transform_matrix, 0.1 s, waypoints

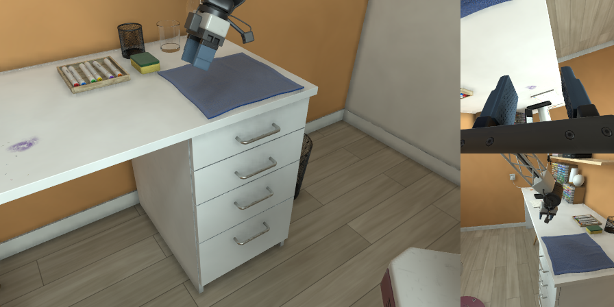R 458 641 893, -40 29 -87, -76 -63 14, 55. Camera -300 413 1210, 79 15 -59, 19 -98 1
matrix: 0.508 -0.764 -0.397 0.458 -0.719 -0.630 0.294 0.641 -0.475 0.136 -0.869 0.893; gripper: 0.055

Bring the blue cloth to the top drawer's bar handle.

matrix: 0.734 -0.490 -0.470 0.469 -0.462 -0.868 0.183 0.627 -0.498 0.082 -0.863 0.876
